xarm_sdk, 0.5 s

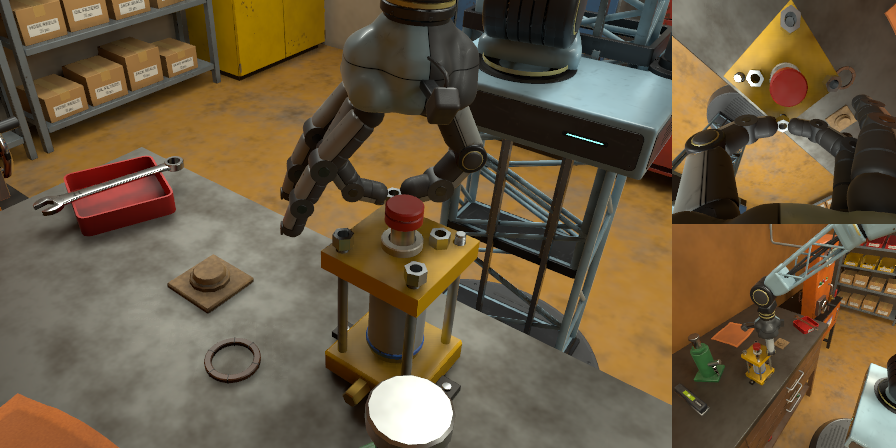R 582 82 1071, 5 -4 -100, 69 -72 6, 12, tips 0 -20 157, 30 97 176, 0 15 160, -30 95 176. Base. Camera 1010 342 1398, -65 -49 -58, -61 79 0
arm.set_servo_cartesian([582.1, 82.5, 1071.2, 176.4, -0.4, 43.9])
arm.set_gripper_position(64)
arm.move_thumb(0.0, -19.8, 157.3)
arm.move_index(30.3, 96.9, 175.6)
arm.move_middle(0.0, 15.0, 159.7)
arm.move_ring(-30.3, 94.6, 176.2)
base.move(0.0, 0.0, 0.0)

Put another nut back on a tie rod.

arm.set_servo_cartesian([582.3, 82.4, 1065.8, 176.4, -0.3, 43.9])
arm.set_gripper_position(0)
arm.move_thumb(0.0, -14.5, 155.0)
arm.move_index(30.3, 95.7, 176.1)
arm.move_middle(0.0, 6.3, 155.4)
arm.move_ring(-30.3, 94.4, 176.3)
